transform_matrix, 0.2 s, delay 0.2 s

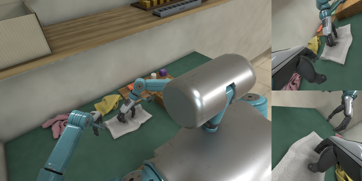R 536 25 19, 0 1 -100, -1 100 1, 50, tips 15 15 124, 21 78 125, 4 82 125. L 517 206 98, 1 0 -100, -82 57 0, 59, tips 15 -10 124, 21 -84 125, 4 -84 125. Base. Camera -37 298 794, 64 -38 -66, -55 -83 -6
right matrix: -1.000 -0.005 0.000 0.536 -0.005 1.000 0.011 0.025 -0.001 0.011 -1.000 0.019; gripper: 0.050; thumb: 0.015 0.015 0.124; index: 0.021 0.078 0.125; middle: 0.004 0.082 0.125
left matrix: -0.572 -0.821 0.005 0.517 -0.821 0.572 -0.001 0.206 -0.002 -0.005 -1.000 0.098; gripper: 0.059; thumb: 0.015 -0.010 0.124; index: 0.021 -0.084 0.125; middle: 0.004 -0.084 0.125
base: 0.000 0.000 0.000

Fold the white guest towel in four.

right matrix: -1.000 -0.004 -0.003 0.536 -0.004 1.000 0.009 0.024 0.003 0.009 -1.000 0.016; gripper: 0.031; thumb: 0.016 0.029 0.122; index: 0.021 0.069 0.124; middle: 0.004 0.077 0.124
left gripper: 0.060; thumb: 0.015 -0.009 0.124
